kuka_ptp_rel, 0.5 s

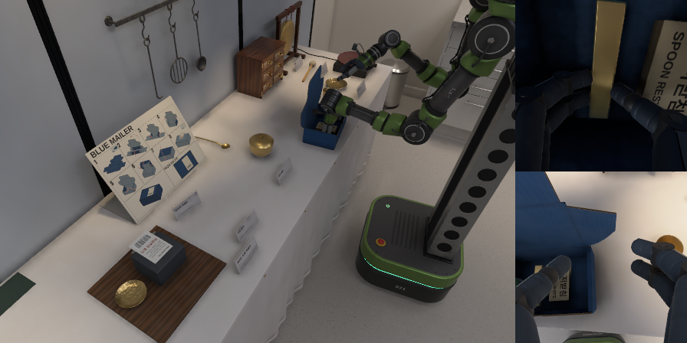R joints -2 -10 131 40 -78 82, 529 -141 232, 71 0 -70, 0 -100 0, 60, tips 0 -39 145, 12 38 146, -12 38 147. L joints -13 10 84 39 -84 101, 520 48 19, 2 0 -100, -1 -100 0, 16, tips 0 17 144, 12 -16 145, -12 -16 146. Torso joints 618. Base. Camera 318 1406 1006, 27 -69 -67, -93 -38 1

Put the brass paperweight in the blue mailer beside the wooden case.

R: GRIP(60.3)
L: PTP_REL {A1 -0.06, A2 -0.03, A3 0.49, A4 -0.03, A5 -0.33, A6 0.34}
L: GRIP(24.9)
L: SET_thumb({thumb_x 0.0, thumb_y 24.1, thumb_z 9.1})
L: SET_index({index_x 0.0, index_y -23.5, index_z 9.2})
L: SET_middle({middle_x 0.0, middle_y -23.9, middle_z 9.0})
